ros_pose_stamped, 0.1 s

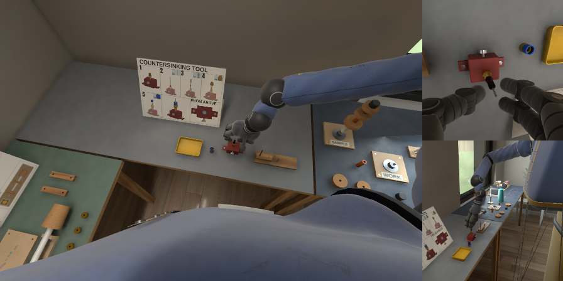R 537 -152 112, 26 17 -95, 33 91 25, 19, tips 0 -22 177, 15 20 178, -15 20 178. Camera 120 -12 915, 46 -3 -89, -7 -100 0
pose: {position: {x: 0.5370, y: -0.1515, z: 0.1123}, orientation: {x: 0.183, y: 0.971, z: 0.108, w: 0.113}}
gripper: {position: 0.0190}
thumb: {thumb_x: 0.0000, thumb_y: -0.0215, thumb_z: 0.1765}
index: {index_x: 0.0152, index_y: 0.0198, index_z: 0.1781}
middle: {middle_x: -0.0152, middle_y: 0.0201, middle_z: 0.1783}

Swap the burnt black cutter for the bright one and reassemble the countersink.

pose: {position: {x: 0.5361, y: -0.1514, z: 0.1100}, orientation: {x: 0.183, y: 0.971, z: 0.108, w: 0.113}}
gripper: {position: 0.0175}
thumb: {thumb_x: 0.0000, thumb_y: -0.0205, thumb_z: 0.1765}
index: {index_x: 0.0152, index_y: 0.0196, index_z: 0.1782}
middle: {middle_x: -0.0152, middle_y: 0.0181, middle_z: 0.1783}
